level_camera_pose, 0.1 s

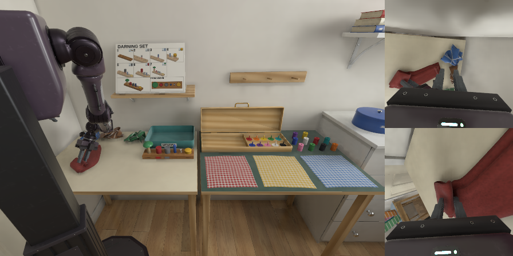R -660 652 816, -28 79 -55, 36 62 70, 24. L -801 422 926, 2 87 50, 2 -50 87, 22. Base. Camera 1482, -1 48 88, 100 2 0
R335663454472579445536562570024 L300606481502587550502450587022 B500500500

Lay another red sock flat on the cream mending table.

R335663455476586455540551576030
